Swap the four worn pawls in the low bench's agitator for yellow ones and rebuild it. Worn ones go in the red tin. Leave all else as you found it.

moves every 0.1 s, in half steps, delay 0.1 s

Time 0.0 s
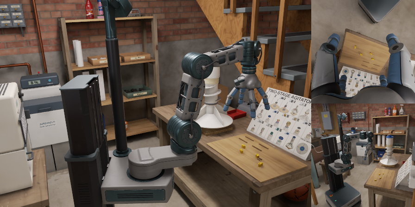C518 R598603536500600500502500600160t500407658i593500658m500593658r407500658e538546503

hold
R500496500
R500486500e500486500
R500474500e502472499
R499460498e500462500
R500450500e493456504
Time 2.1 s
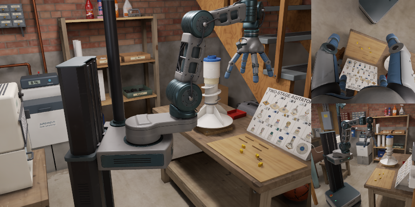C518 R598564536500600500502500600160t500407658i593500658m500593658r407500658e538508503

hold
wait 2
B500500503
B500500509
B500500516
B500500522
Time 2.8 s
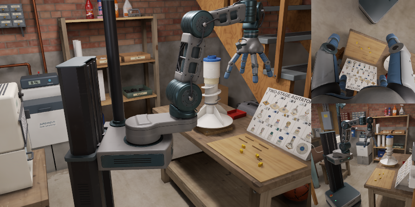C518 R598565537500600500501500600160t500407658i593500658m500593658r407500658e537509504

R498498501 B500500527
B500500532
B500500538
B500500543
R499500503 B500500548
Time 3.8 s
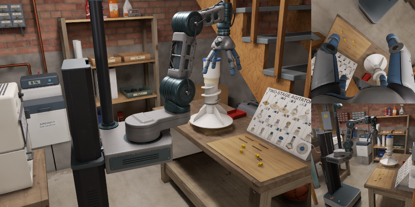C518 R574565579500600500467500594160t500407658i593500658m500593658r407500658e528509528

B500500572
B500500575
B500500578
B500500580
B500500582
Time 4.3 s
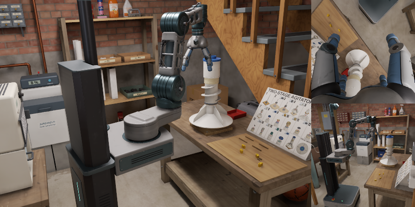C518 R545565605500600500441500581160t500407658i593500658m500593658r407500658e515509544

B500500583
B500500584
B500500584
B500500585
B500500585
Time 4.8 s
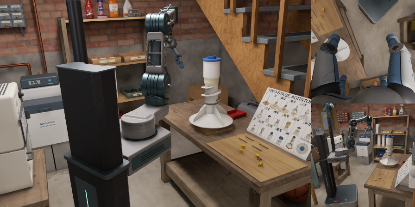C518 R509565623500600500421500561160t500407658i593500658m500593658r407500658e500509554

B500500584
B500500583
B500500581
B500500579
B500500577
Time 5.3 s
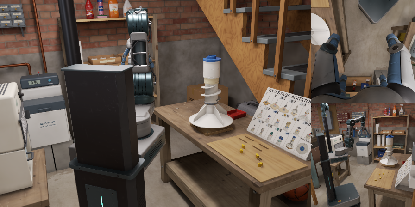C518 R461565629500600500405500530160t500407658i593500658m500593658r407500658e474509562

B500500574
B500500571
B500500567
B500500564
B500500559
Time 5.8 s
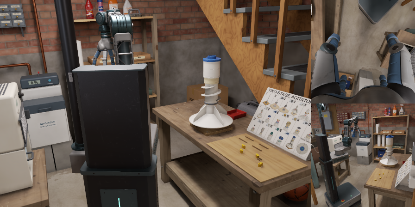C518 R424565622500600500400500503160t500407658i593500658m500593658r407500658e455509561

B500500555
B500500550
B500500545
B500500540
R503500501 B500500535
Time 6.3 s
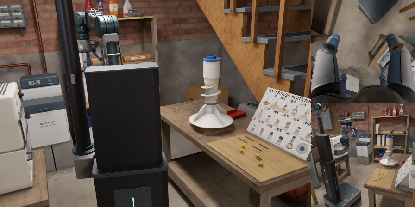C518 R399565611500600500401500483160t500407658i593500658m500593658r407500658e442509557

B500500530
B500500524
B500500518
R503500501 B500500512
B500500506
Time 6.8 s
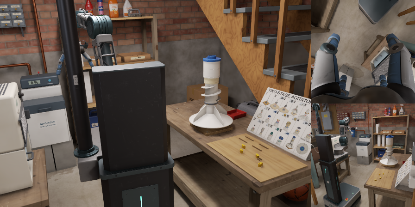C518 R389565604500600500403500474160t500407658i593500658m500593658r407500658e437509555

B502500501
B508500500
B516500499
B525500499
R499502503 B534500500
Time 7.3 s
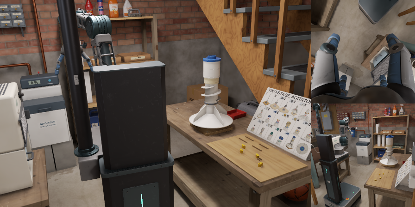C518 R387565608500600500404500473160t500407658i593500658m500593658r407500658e435508561

B541500500
B548500500
B554500500
B559500500
B563500500
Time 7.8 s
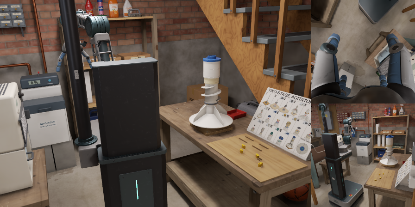C518 R380565633500600500404500473160t500407658i593500658m500593658r407500658e428508587

B566500500
B568500501
B569500501
B569500500
B567500500
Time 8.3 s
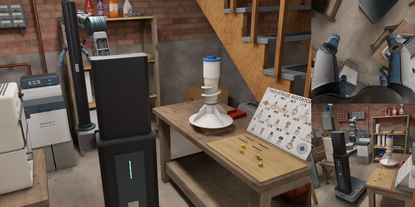C518 R370565669500600500404500473160t500407658i593500658m500593658r407500658e418508624

B564500500
B561500500
B556500500
B550500500
B544500501
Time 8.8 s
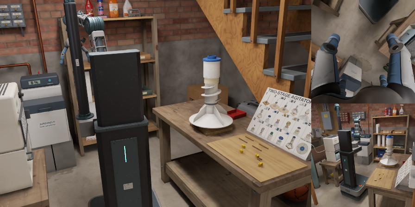C518 R361565702500600500404500473160t500407658i593500658m500593658r407500658e409509655

B537500501
B529500500
B520500500
B511500500
B504500499
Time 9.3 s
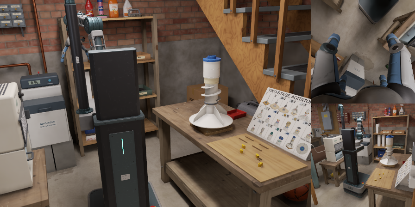C518 R356565717500600500404500473160t500407658i593500658m500593658r407500658e405509669

B502500495
B503500488
B505500480
B508500473
B510500466
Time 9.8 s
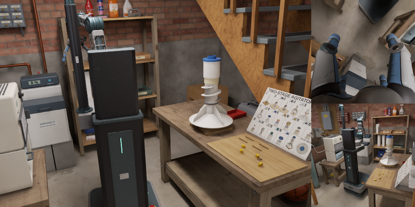C518 R360565722500600500403500477160t500407658i593500658m500593658r407500658e408509673

R502502504 B512500460
B514499454
B516499449
B517499444
B519499440
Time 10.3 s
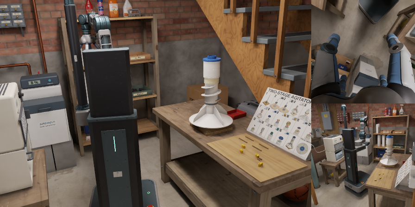C518 R380565742500600500400500494160t500407658i593500658m500593658r407500658e419509685

B521499435
R503500501 B522499430
B523498426
B524498423
B524498422
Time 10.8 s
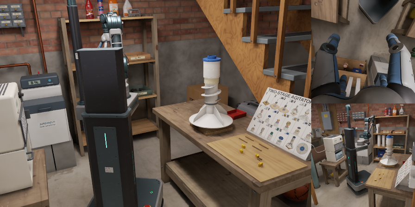C518 R417565763500600500402500521160t500407658i593500658m500593658r407500658e440509699

B525498421
B526498419
B526498418
B526498417
B525498418
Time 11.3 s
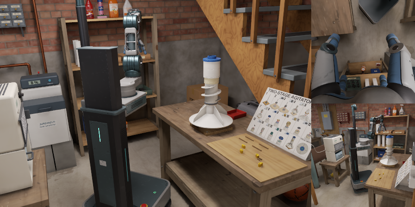C518 R465565776500600500413500550160t500407658i593500658m500593658r407500658e467509707

B525498419
B525498421
B524498424
B523498426
B522498430
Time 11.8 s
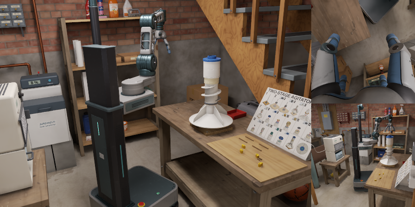C518 R514565772500600500433500574160t500407658i593500658m500593658r407500658e494509706

B521498434
B520498438
B518498443
B516498449
B515499454
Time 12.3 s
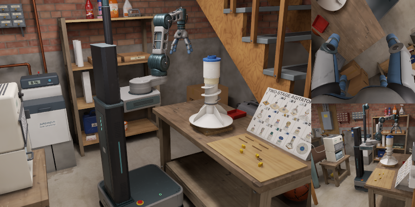C518 R551565759500600500453500588160t500407658i593500658m500593658r407500658e515509700

R498498501 B513499460
B511499466
B508499471
B506499478
R498498501 B504499485
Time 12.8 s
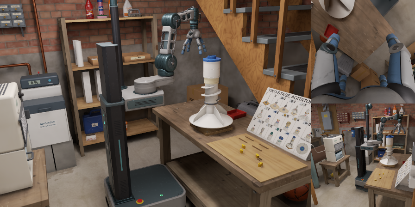C518 R569565749500600500465500594160t500407658i593500658m500593658r407500658e525509696

B503499492
hold
hold
hold
R504494482e474496498 B500500500
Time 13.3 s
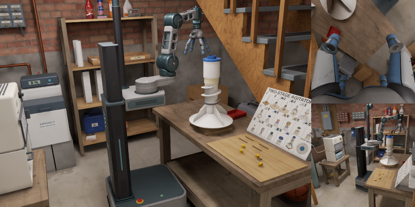C518 R572565747500600500467500594160t500407658i593500658m500593658r407500658e526509695

R508488461e451492495
R508478439e452492483
R511468424500498500500
R513464411
R516470400500498500500
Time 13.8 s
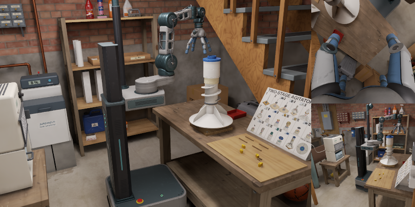C518 R574560733500600500466500594160t500407658i593500658m500593658r407500658e517507689

R518474395
R517474393
R514478392498498501500
R514480392
R514484392
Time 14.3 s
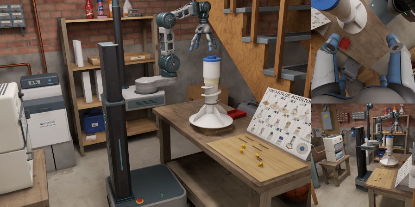C518 R578554705500600500464500593160t500407658i593500658m500593658r407500658e514507676

R514488392500498500500
R511494391
R510498392
R509504395497500499500
R506510399497498499500e497502479
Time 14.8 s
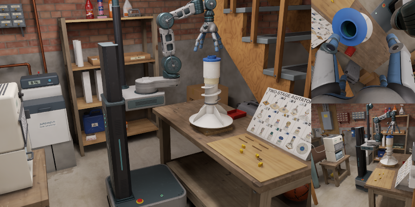C518 R581552676500600501463499593160t500407658i593500658m500593658r407500658e513507667

R504514416
R501514440
R501510461
R501508477
R499504489
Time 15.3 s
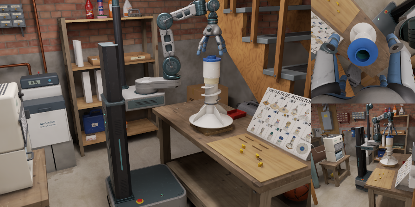C518 R582555658500600500462500593160t500407658i593500658m500593658r407500658e512507663

hold
R500500500
hold
hold
hold
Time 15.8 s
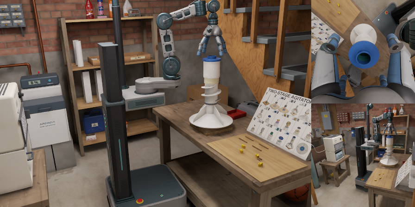C518 R582555657500600500462500593160t500407658i593500658m500593658r407500658e512507663

R498514501t500508500i492500500m500492500r508500500
R498532501t500512500i488500500m500488500r512500500
R498552501t500511500i489500500m500489500r511500500
R500566500t500501500i498500500m500498500r502500500
R500568500500500500500t500508501i487500502m500487502r513500502
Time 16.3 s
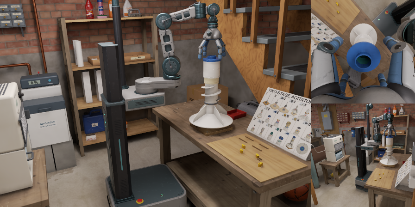C518 R582562657500600500462500593146t500418658i583500658m500583658r417500658e511508663

R500562500t500502500i497500500m500497500r503500500
R500546500t500510501i485500502m500485502r515500502
R500526500t500501499i501500498m500501498r499500498
R500512500t500509499i493500498m500493498r507500498
Rt500508499i494500498m500494498r506500498
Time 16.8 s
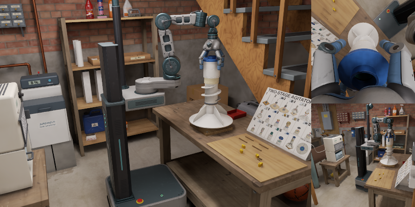C518 R582576657500600500462500593128t500425658i573500659m500573659r427500659e510508663

R500502500t500511499i490500499m500490499r510500499
Rt500512500i488500500m500488500r512500500
Rt500512500i488500500m500488500r512500500
Rt500502500i498500500m500498500r502500500
Rt500507499i489500499m500489499r511500499
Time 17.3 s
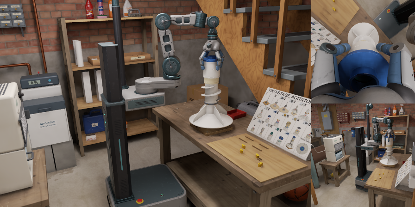C518 R582577657500600500462500593097t500443658i559500658m500559658r442500658e510508663

R500498500t500514498i477500497m500476497r522500497
R500496500t500521496i466500493m500466493r533500493
R500492500
R500488500
R500484500
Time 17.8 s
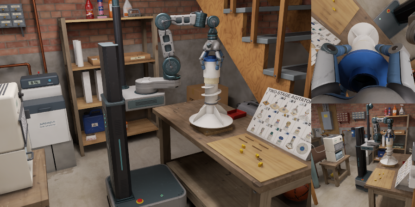C518 R582576657500600500462500593093t500445657i557500658m500557658r444500657e510508663

R500474500
R500458500
R500434500
R498420501
R500428500
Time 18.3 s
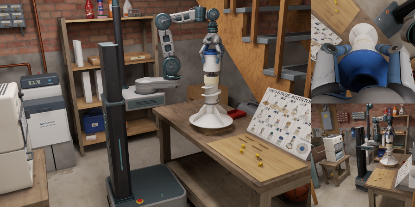C518 R582564657500600500462500593093t500445657i557500658m500557658r444500657e510508663

R499444498
R500464500
R500480500
R500490500
R500496500
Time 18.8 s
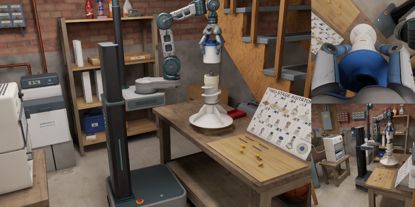C518 R582553657500600500462500593093t500445657i557500658m500557658r444500657e512507662

hold
hold
R499498519
R500500541
R499510569
R498522588
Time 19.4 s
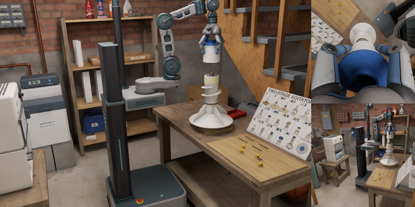C518 R582554663500600500462500593093t500445657i557500658m500557658r444500657e512508665

R494538594
R492554591
R492568582e492500527
R493576575
R492582568
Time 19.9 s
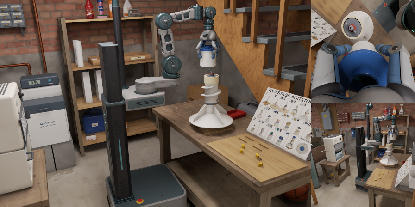C518 R580568687500600500462500593093t500445657i556500658m500557658r444500657e510508672

R491586562
R489590556
R490594553
R492596548
R492596543
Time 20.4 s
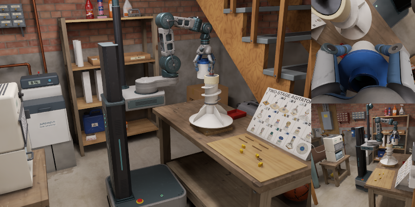C518 R578593703500600499462500593093t500445657i556500658m500557658r444500657e515507678

R490598540
R489600538
R490602535
R491602534
R490602533
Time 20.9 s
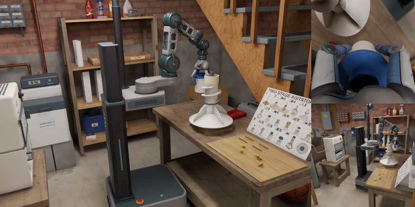C518 R575620713500600499462500593093t500445657i556500658m500557658r444500657e529508689

R489602531
R490602528
R491602525
R493594520
R496582514
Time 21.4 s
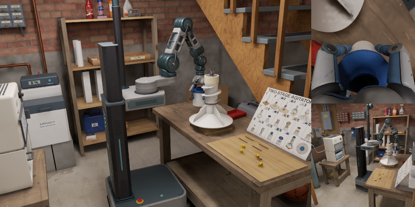C518 R573648721500600499462500593093t500445657i556500658m500557658r444500657e548520706

R497564506
R499548503
R500530500
R502516499t500514498i476501495m500475495r524501495
Rt500505499i492500499m500492499r508500499
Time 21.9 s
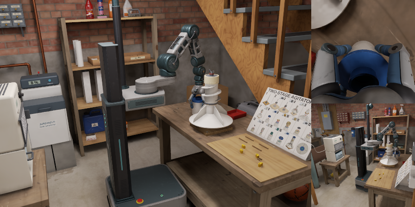C518 R572663723500600500462500593093t500445657i556500658m500557658r444500657e556528712

Rt500499500i501500500m500501500r499500500
Rt500497500i503500500m500503500r497500500
Rt500495500i505500500m500505500r495500500
Rt500483500i517500500m500516500r484500500
Rt500479501i520500500m500519500r480500500
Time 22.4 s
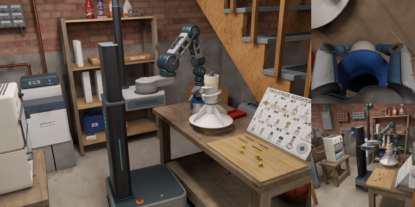C518 R572663723500600500462500593103t500440657i561500658m500562658r439500657e556528712

Rt500485501i515500500m500514500r485500500
Rt500494500
R500496500
R500480500
R500460500
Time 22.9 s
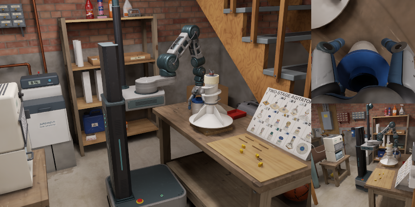C518 R572662723500600500462500593138t500422657i578500658m500578658r422500658e555527711

R500432500
R499410498
R504398491
R513394482
R521398468e435462440
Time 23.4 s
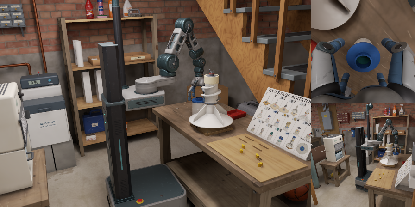C518 R573640722501600500462500593138t500422657i578500658m500578658r422500658e539513699

R529404457
R532406451
R534406445
R530408443
R528408443
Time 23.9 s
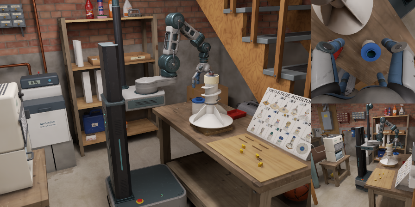C518 R580614710501600500462500593138t500422657i578500658m500578658r422500658e525507683

R528410439
R526412436
R524414432
R521416429t500506500i495500500m500495500r505500500
R515420423t500511500i489500500m500489500r511500500
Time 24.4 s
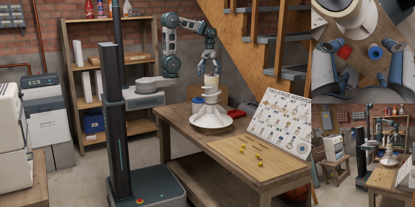C518 R587590693501600500462500593137t500422657i578500658m500578658r422500658e519507674

R510426417t500504500i499500500m500499500r501500500
R502438408t500506501i491500501m500491501r510500501
R492452402t500503500i496500500m500496500r504500500
R480474404i497500499m500497499r503500499
R469494414i498500499m500498499r501500499
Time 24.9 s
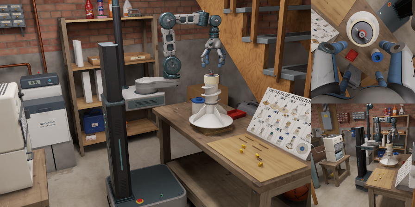C518 R587574669500600500462500593117t500432658i568500658m500568658r432500658e514507665

R473512437t500508500i489500500m500488500r512500500e476502490
R482522462t500501500i499500500m500499500r501500500
R491520484t500499500
R498512496t500496500
R500506500
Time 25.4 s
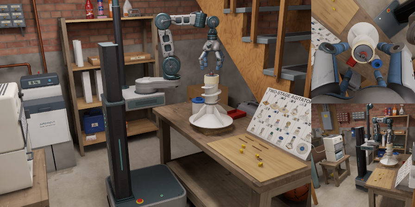C518 R582577657500600500462500593112t500434658i566500658m500565658r435500658e510508664

hold
hold
hold
hold
R500518500
R500540500
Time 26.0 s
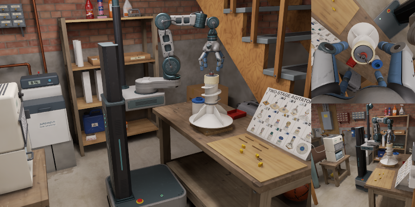C518 R582578657500600500462500593115t500433658i567500658m500567658r434500657e510508664

R500558500
R500566500
R499554498
R499534498t500505500i494500500m500494500r506500500
R500516500t500512500i488500500m500488500r512500500
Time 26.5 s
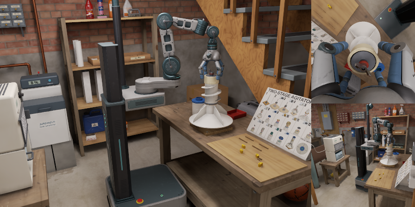C518 R582592657500600500462500593115t500433658i567500658m500567658r433500657e513507663

Ri488500500m500488500r512500500
Rt500512500i488500500m500488500r512500500
R500500500t500502500i498500500m500499500r501500500
Rt500505499i492500499m500492499r508500499
Rt500510498i483500497m500482497r518500497
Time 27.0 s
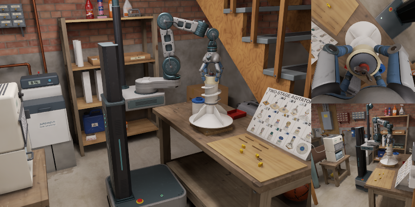C518 R582594657500600500462500593088t500447658i553500658m500554658r446500657e513507663

Rt500518496i472500493m500471493r528500493
Rt500517496i472500493m500471493r528500493
R500496500i473500493m500472493
R500492500
R500490500
R500486500
